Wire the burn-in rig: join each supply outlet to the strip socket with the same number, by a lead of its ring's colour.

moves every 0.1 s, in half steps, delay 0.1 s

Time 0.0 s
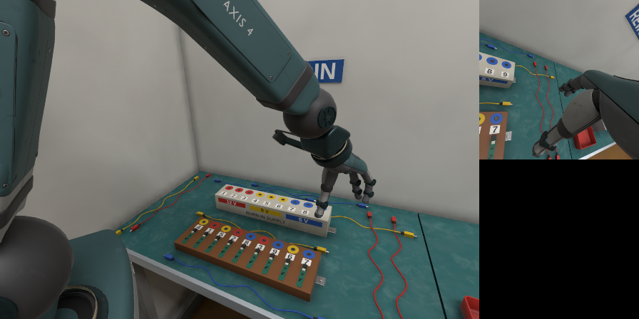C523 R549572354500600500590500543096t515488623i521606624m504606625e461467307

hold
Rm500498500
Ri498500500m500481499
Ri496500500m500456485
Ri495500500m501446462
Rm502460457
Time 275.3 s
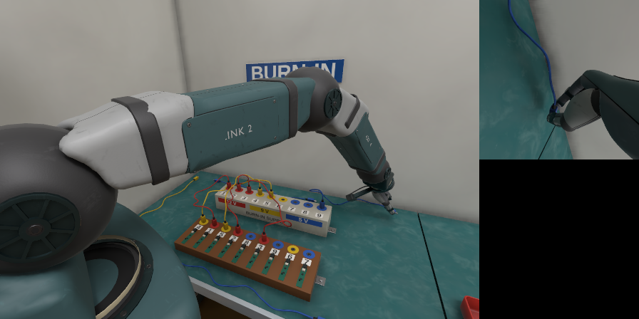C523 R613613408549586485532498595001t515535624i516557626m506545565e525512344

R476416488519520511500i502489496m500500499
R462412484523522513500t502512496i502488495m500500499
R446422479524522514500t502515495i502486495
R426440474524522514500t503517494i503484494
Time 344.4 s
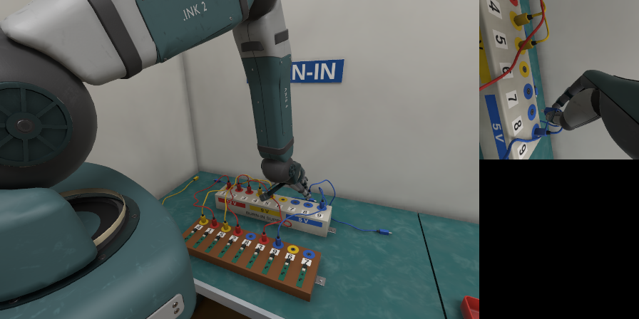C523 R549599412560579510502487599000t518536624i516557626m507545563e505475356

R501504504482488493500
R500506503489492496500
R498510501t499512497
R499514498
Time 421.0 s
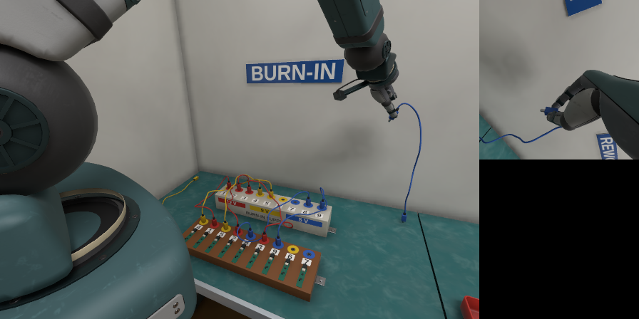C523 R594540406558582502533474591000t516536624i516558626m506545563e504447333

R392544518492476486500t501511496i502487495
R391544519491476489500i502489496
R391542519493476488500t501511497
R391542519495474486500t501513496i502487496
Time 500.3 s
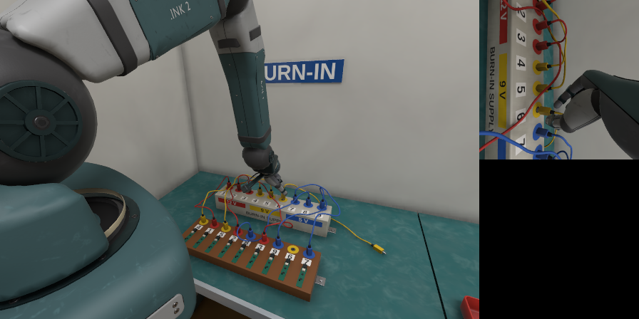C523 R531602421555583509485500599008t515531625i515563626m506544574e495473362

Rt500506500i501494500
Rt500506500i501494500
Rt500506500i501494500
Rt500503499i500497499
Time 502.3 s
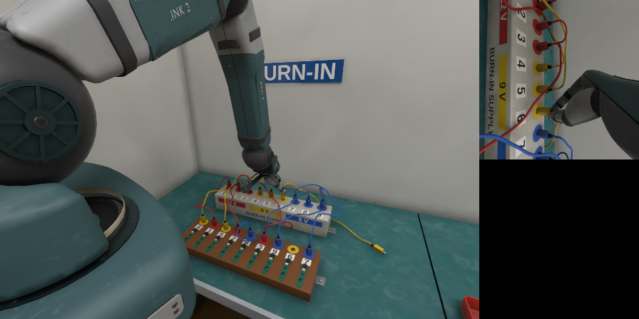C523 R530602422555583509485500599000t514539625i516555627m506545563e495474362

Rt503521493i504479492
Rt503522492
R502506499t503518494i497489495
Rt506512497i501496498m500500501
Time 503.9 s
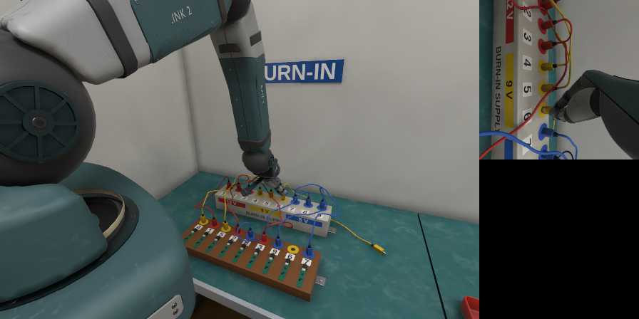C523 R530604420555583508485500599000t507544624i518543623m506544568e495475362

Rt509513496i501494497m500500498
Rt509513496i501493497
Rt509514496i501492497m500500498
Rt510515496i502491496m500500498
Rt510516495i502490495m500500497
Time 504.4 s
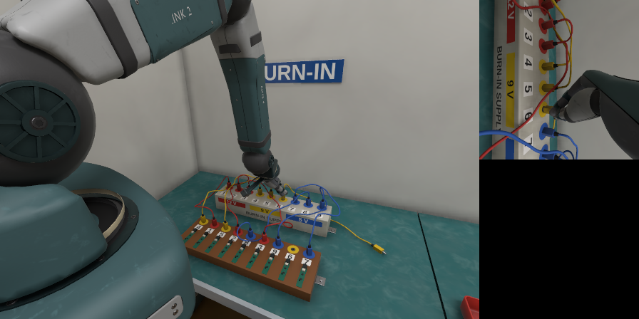C523 R530604420555583508485500599000t507545624i518543623m506544567e495475362

R502502503t510517494i502489495
R502500503t510515495i502492496
Rt509504499i500502500m500500502
Rt508490501i497517504m500499506
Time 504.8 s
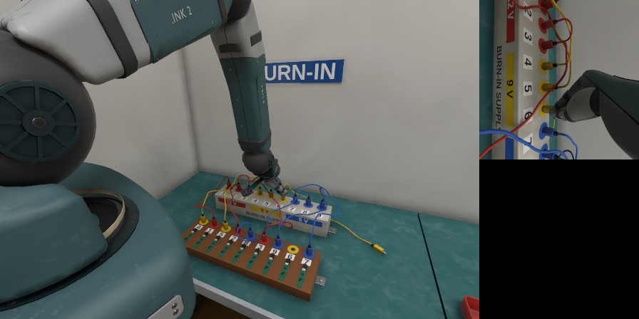C523 R530604420555583508485500599000t507545624i518542622m506545565e495475362

Rt508485501i497521503m500499504
Ri497520503m500500506
Ri497520504m500500505
Ri497521504m500499503
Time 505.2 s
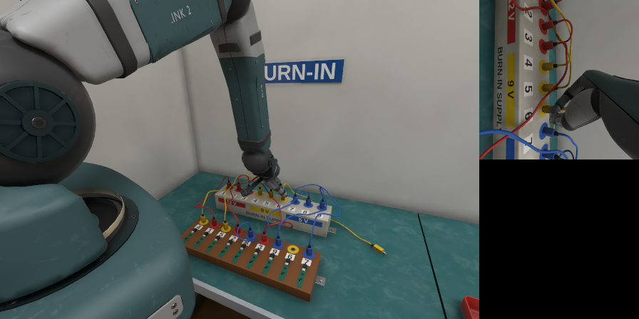C523 R530604420555583508485500599000t514532625i518548621m506544572e495475362

Ri497523505m500500501
Ri496525506
R505500509i496527506
R506498511i495529506
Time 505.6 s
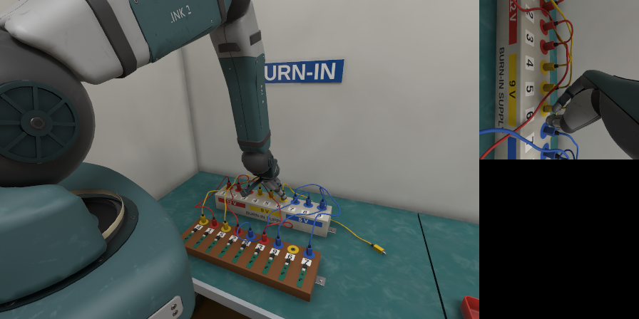C523 R530604419555583508485501599002t515531625i517551621m506544574e495475362

R508494517i495531505
R509494518i495533505
R511500514i495533504
Ri495534504
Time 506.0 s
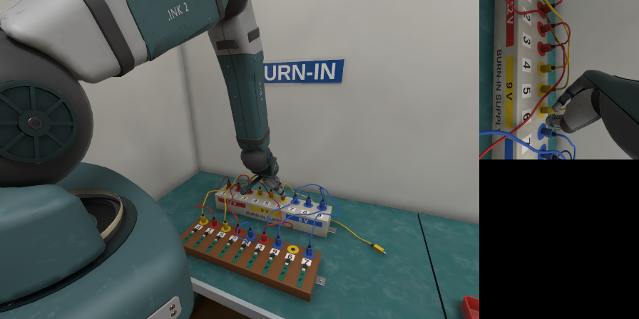C523 R529602420555583508485500599004t515530625i517556623m506544574e495474362

Ri499508501
R502498499i502483499
Ri503479499
hold
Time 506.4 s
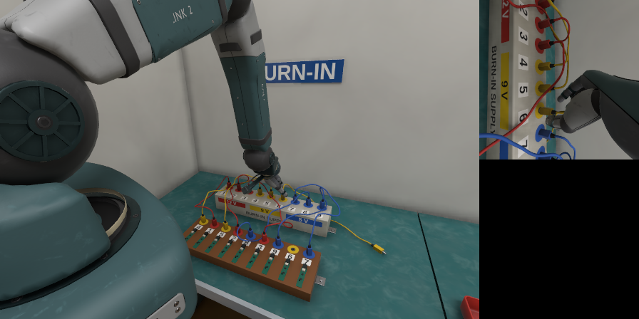C523 R531603421555583508485500599013t515530625i514573627m506544574e495474362

Ri501494499
R499498498
hold
hold
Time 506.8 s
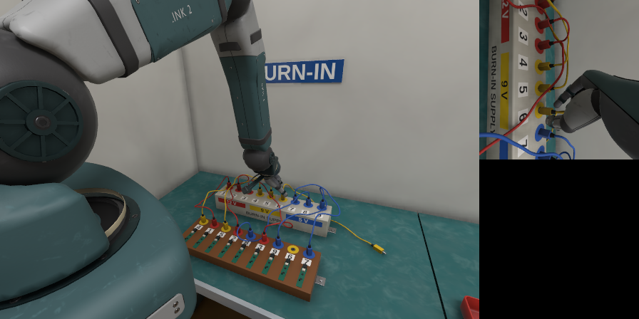C523 R531603421555583508485500599009t515530625i516564625m506544574e495474362

hold
R503498500
R503496500t500505500i500495500
hold
Rt500505500i500495500
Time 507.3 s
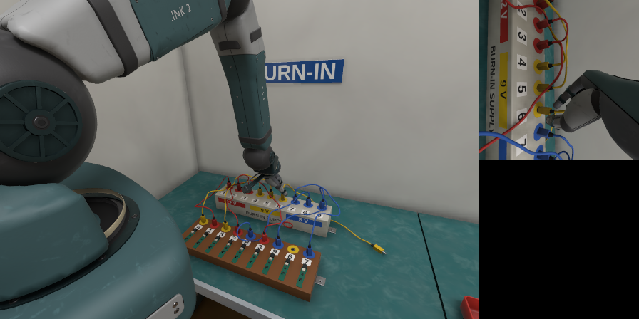C523 R531602421555583508485500599003t515534625i516560626m506544574e495474362

Rt500505500i501495500
Rt500505500i501495500
Rt500505500i501494500
Rt500502499
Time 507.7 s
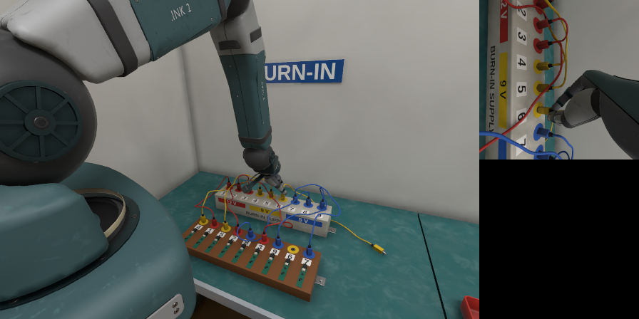C523 R531602421555583508485500599000t515538625i516556626m506544574e495474362

Rt500508498i501492498m500500499
Rt501514496i502486495m500500497
Ri502488495
Rt500509497i501492497m500500497
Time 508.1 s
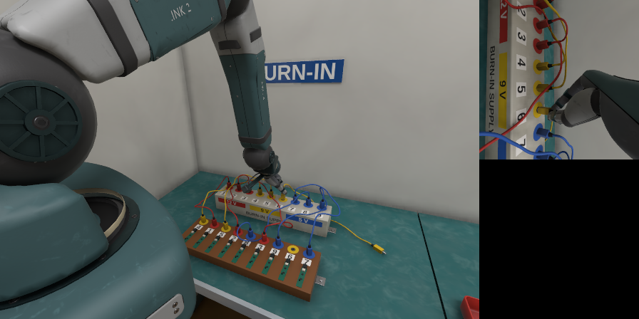C523 R531602421555583508485500599000t515539625i516555626m506544572e495474362

Rt501509497m500500497
Rm500500497
Rm500500497
hold
Rm500500497
hold
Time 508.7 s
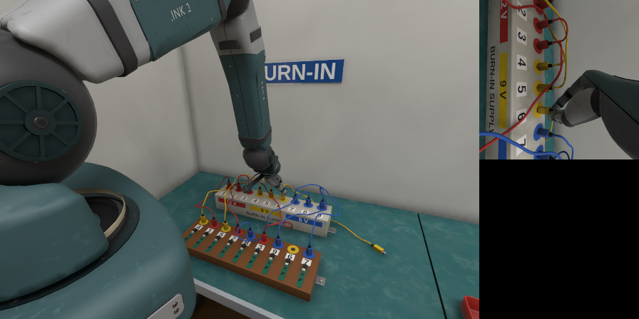C523 R531602421555583508485500599000t515539625i516555626m506544566e495474362

R501502502
hold
hold
Rt501510497i502489497
Rt501512496i502488496m500501499
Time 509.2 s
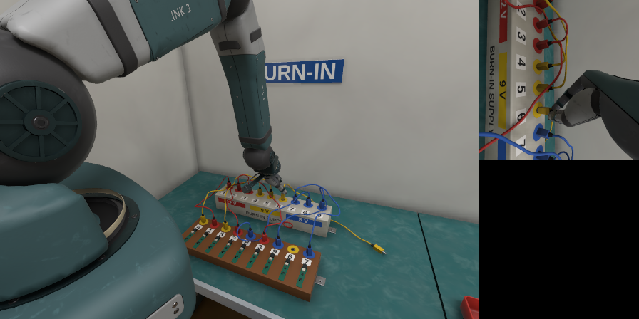C523 R531602422555583508485500599000t515539625i516555626m506544565e495474362

Rt501513496i502487496m500501498
R499504498t502518494i503482493
R498504497t503520493i504480492
R498506494
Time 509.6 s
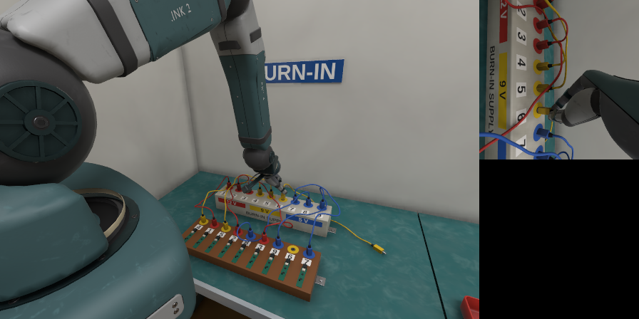C523 R531602422555583508485500599000t514540625i516555626m506545563e495474362

R499510496
R499512496
R499514496
R499514496
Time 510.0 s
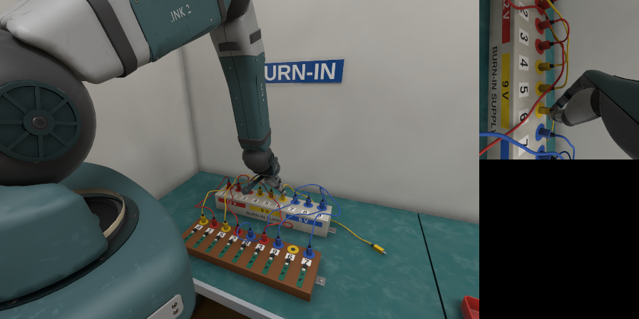C523 R530603421555583509485499599000t514540625i516555626m506545563e495475362

R501516494
hold
hold
R500506497
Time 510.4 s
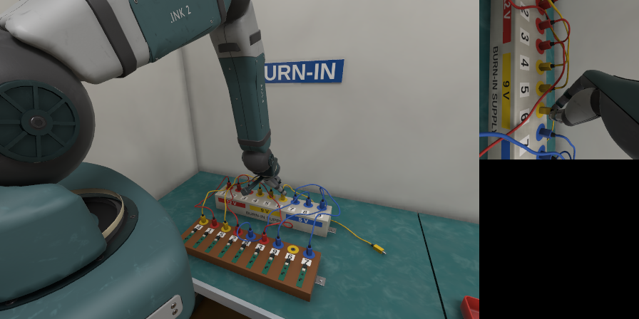C523 R530603421556583509485499599000t514540625i516555627m506545563e495475362

R499496496t503519493
R500496497t503512495i503486494m500500502
Rt501499499i500499498m500499506
R500498497t501490500i499508499m500500507
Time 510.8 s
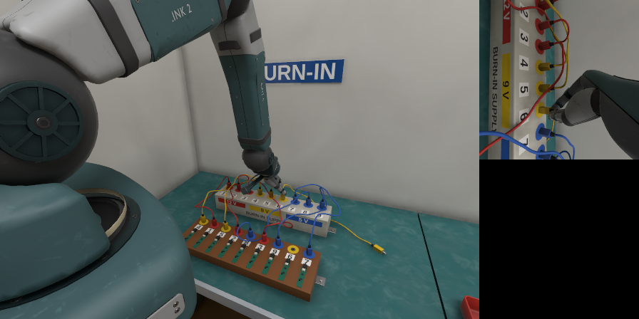C523 R530603421555583508485500599000t515539625i516556626m506545566e495474362

R500498497t500489500i499509499m500500504
Rt500490500i499509500m500500502
Rt500496500i500504500m500500502
Ri500501500
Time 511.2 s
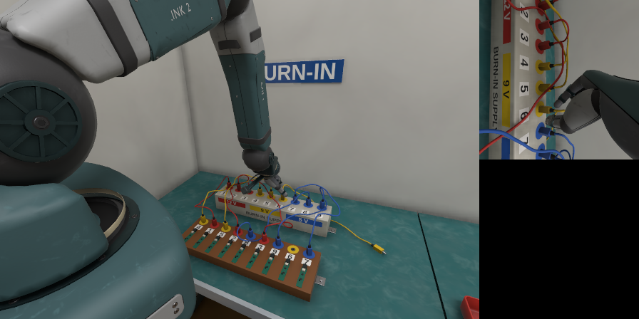C523 R530602420555583508485500599011t515529624i515566625m506544571e495474362

R499496498i500499500m500500502
R490478497500498500500
R480458498t500498500i500502500
R475438497500496500500m500499501
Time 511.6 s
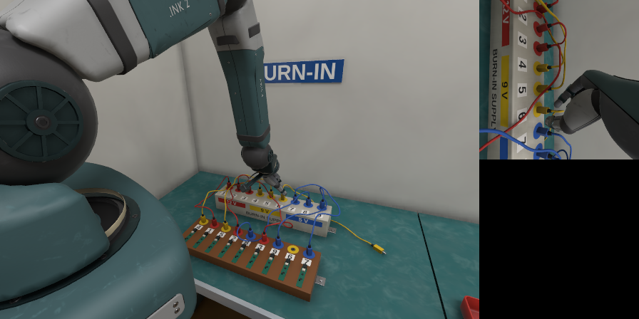C523 R528598420555583509484500599012t515528625i515565625m507544573e493469360

R474426495502494499500t500498500
R483412498502494496500m500499501
R498402494501496494500
R526406485501500492500
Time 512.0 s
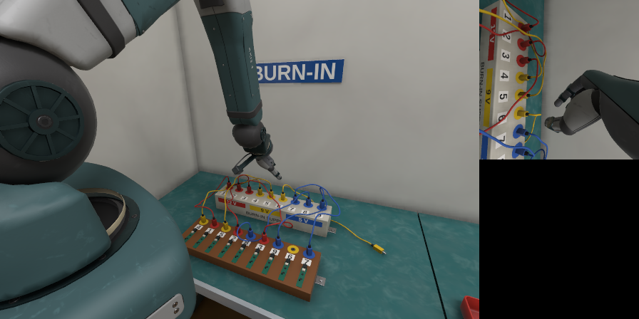C523 R525580419557581512480500598014t515527625i516567625m507543574e488455353

R552424472503506490500
R577456463501512492500
R593482456501516492500
R600498453501516492500
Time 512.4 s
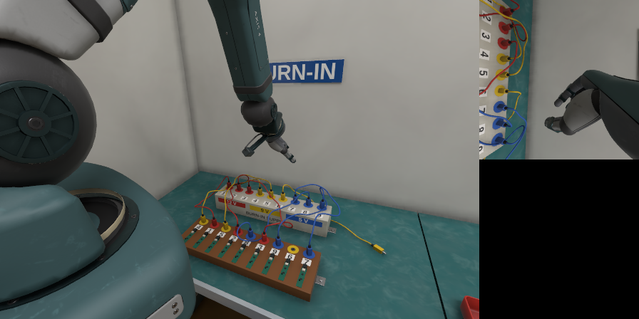C523 R539569412562578509487499599014t515527625i516567625m507543574e491448344

R600504450501516492500
R602510449501516492500
R601514447500516490500
R600520450500516490500
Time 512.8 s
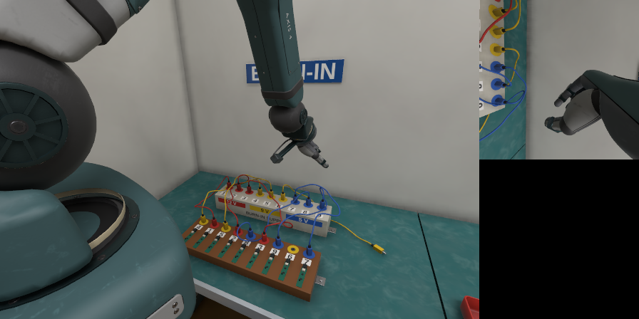C523 R560571402568574501499499600014t515527625i516567625m507543574e501452341

R598526450500516490500
R596530451498514491500
R596532451498514491500
R594536452498514491500
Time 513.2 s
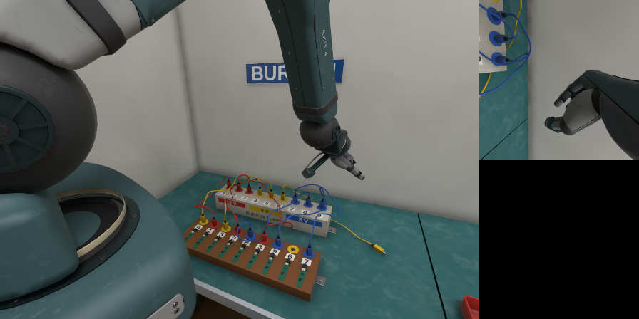C523 R581577392572569493510500600014t515527625i516567625m507543574e512460339

R593538453498512491500
R588544454498512491500
R579554459498510491500
R552576472498504491500
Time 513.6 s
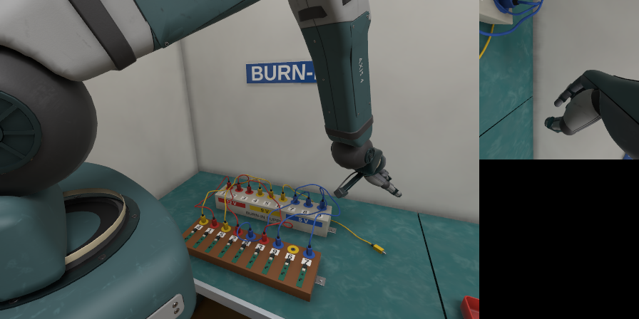C523 R599586382575565486518500598014t515527625i516567625m507543574e522472336

R521592488498500491500
R503582498
R500558500
R499530498
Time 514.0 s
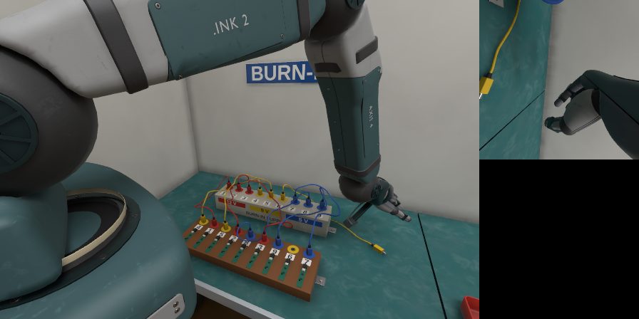C523 R602602380577562486518500598014t515527625i516567625m507543574e527487338

R497510500
hold
R498500501
hold
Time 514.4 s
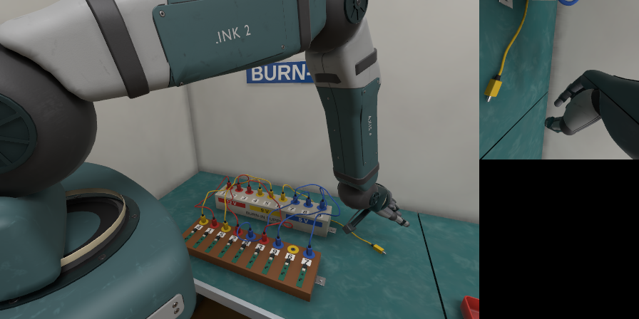C523 R602604380577562486518500598014t515527625i516567625m507543574e528488338

hold
R496504498502504506500
R490510497507508515500
R486514495510514523500
R482518493514518527500
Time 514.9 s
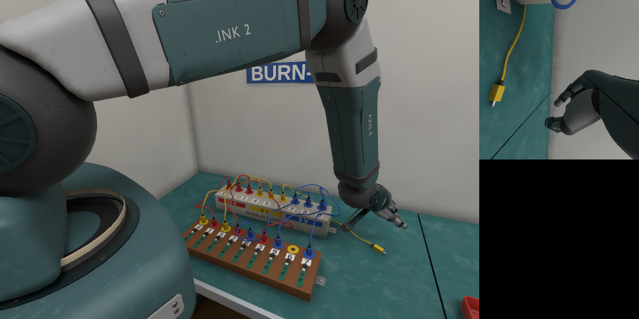C523 R600606380570570485523498597014t515527625i516567625m507543574e528487338

R481518492513520530500
R481520492513522530500
R483520491512522529500
R483522491512522529500
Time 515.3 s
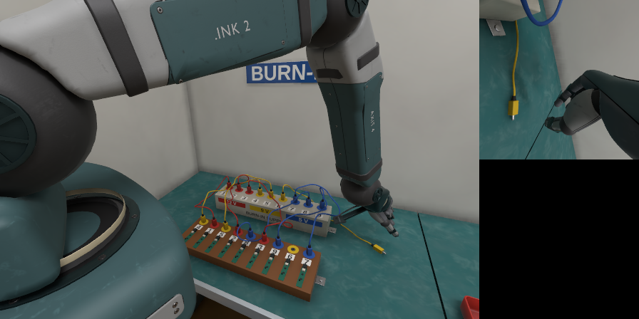C523 R596611378551584483539495592014t515527625i516567625m507543574e528487338

R482520493512524529500
R482520493510524530500
R484520492508524527500
R487522493507522522500
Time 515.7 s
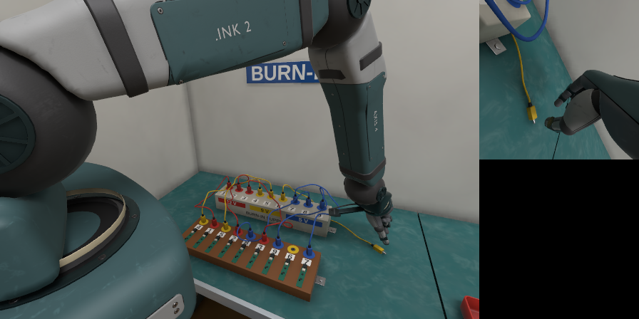C523 R591615376529594483555498583014t515527625i516567625m507543574e528487337

R489530496505514514500
R494534499502506506500
R498536501
R500530500
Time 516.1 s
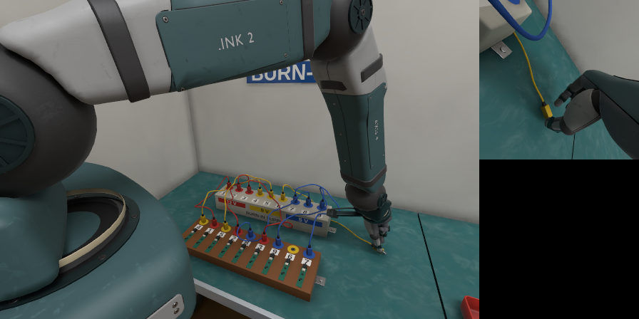C523 R590622376522596483561500579014t515527625i516567625m507543574e529492338

hold
R500506500
R500506500t500506500i500496500
Rt500506500
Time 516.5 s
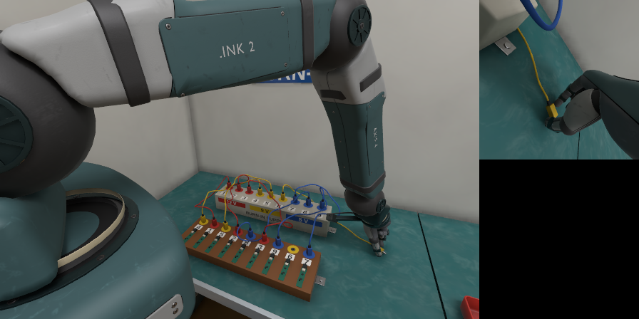C523 R589624376522596483561500580013t515527625i515567625m507543574e529494338

Rt500506500i500495500
Rt501504499i500499500
Rt501509498i501494499m500500499
Rt501514496i501490497m500500497
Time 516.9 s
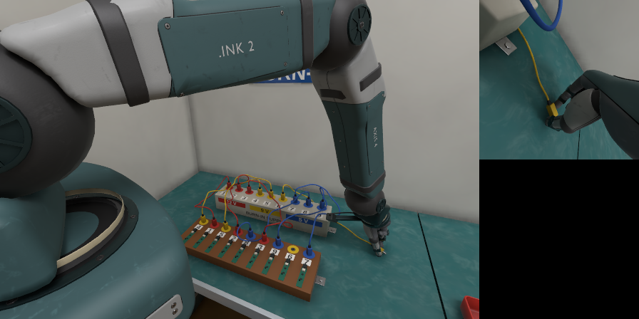C523 R589624376522596483561500580008t515530625i516563625m507543574e529494338

Rt501516496i501488496
Rt501510497i502489496m500500497
R498504497499496498500m500500497
R496504498495490494500m500500497
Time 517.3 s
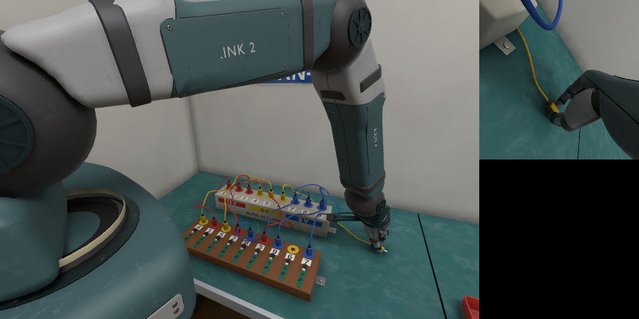C523 R590624376523596483560500580000t515537623i516560624m507543570e529494338

R494504499490482487500i501490497m500500497
R494506499487476483500m500500497
R493506498487474480500
R493506498487474477500m500500497
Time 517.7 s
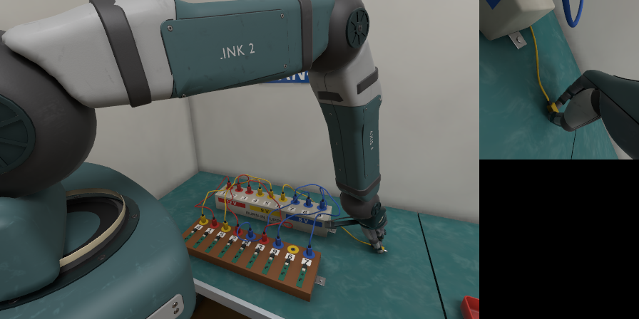C523 R590624376537591481547500588000t516537623i516560625m507544566e529495339

R492506499489474476500
R492506499489476476500t500507498i501491497m500501498
R493506498489478473500t500506498m500501498
R493506498491478472500
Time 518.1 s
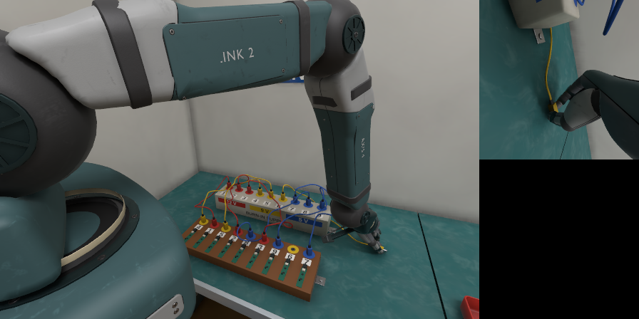C523 R589624376556581482531499595000t516537623i516560625m507544564e529497340

R493506498490480470500i501491498
R493508498491480469500t500505498
R496506498494484472500
R496506498496488478500t500504499i501493498
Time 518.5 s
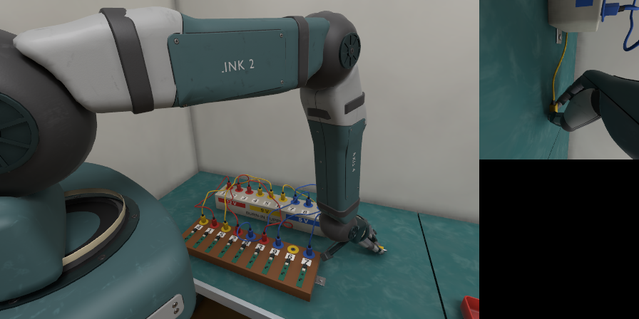C523 R589624376574566486519500598000t516537623i516560625m507545563e528502341

R496504498496492485500t500502500i501497499
Rt500501500i500500499
Rt500498500i500502500
Rt500496500i500503500
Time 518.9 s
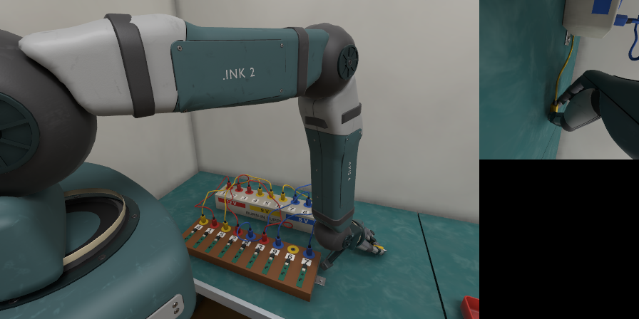C523 R588625376578561488515500599002t515536623i515562625m507545563e528504341

Rt500497500i500502500
hold
R496500501
R487500503t501499500
